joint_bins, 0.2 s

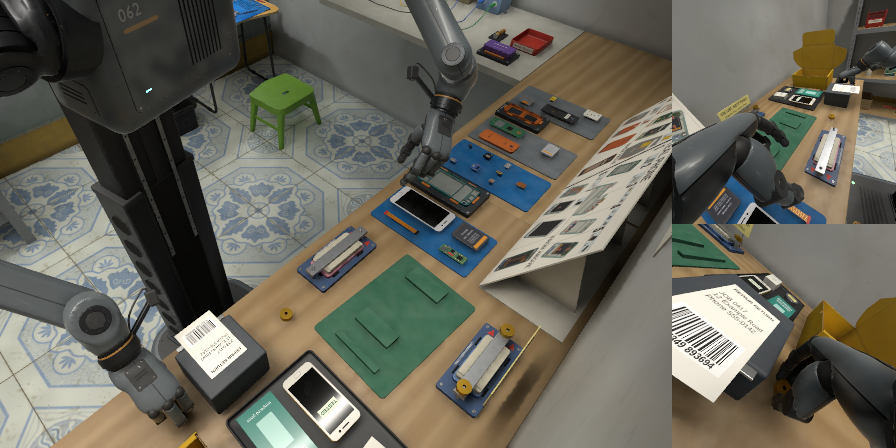R joints -37 58 -32 111 -32 -31 90, 301 -334 17, 3 0 -100, 99 -17 3, 18, tips 17 30 123, 25 64 124, 6 65 124, -13 40 59. L joints 44 88 -70 107 137 -45 -45, 429 264 187, -37 -28 -88, -61 79 0, 38, tips 17 -9 124, 27 -83 125, 6 -44 75, -13 -40 67. Torso joints 859. Base. Camera 682 -429 819, -35 57 -75, 84 54 2

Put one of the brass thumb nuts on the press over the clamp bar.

128 128 128 128 128 128 128 8 128 128 128 128 128 128 128 128 128 128 128 127 128 128 128 128 128 128 128 100 128 128 128 128 128 128 128 128 128 128 128 128 128 128 128 128
